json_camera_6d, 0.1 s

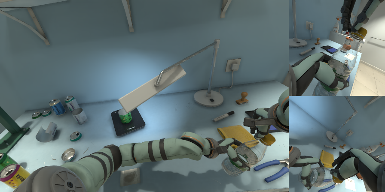R 325 109 389, 13 82 56, 38 -56 73, 6, tips 12 30 103, 18 49 106, 3 48 105. L 344 212 450, 76 62 -20, -58 52 -63, 51, tips 15 -8 105, 17 -73 107, 3 -70 105. Camera 566, -14 -82 -56
{"right": {"position": [0.325, 0.109, 0.389], "rotation": [-0.914, -0.115, 0.389, 0.383, -0.561, 0.734], "gripper": 0.006, "thumb": [0.012, 0.030, 0.103], "index": [0.018, 0.049, 0.106], "middle": [0.003, 0.048, 0.105]}, "left": {"position": [0.344, 0.212, 0.450], "rotation": [0.285, -0.591, -0.754, -0.582, 0.519, -0.626], "gripper": 0.051, "thumb": [0.015, -0.008, 0.105], "index": [0.017, -0.073, 0.107], "middle": [0.003, -0.070, 0.105]}}

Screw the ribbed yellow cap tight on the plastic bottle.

{"right": {"position": [0.321, 0.100, 0.385], "rotation": [-0.914, -0.115, 0.389, 0.383, -0.562, 0.733], "gripper": 0.037, "thumb": [0.012, 0.013, 0.104], "index": [0.018, 0.066, 0.106], "middle": [0.004, 0.066, 0.105]}, "left": {"position": [0.344, 0.212, 0.450], "rotation": [0.285, -0.593, -0.754, -0.582, 0.518, -0.627], "gripper": 0.036, "thumb": [0.015, -0.018, 0.104], "index": [0.017, -0.071, 0.107], "middle": [0.004, -0.060, 0.104]}}
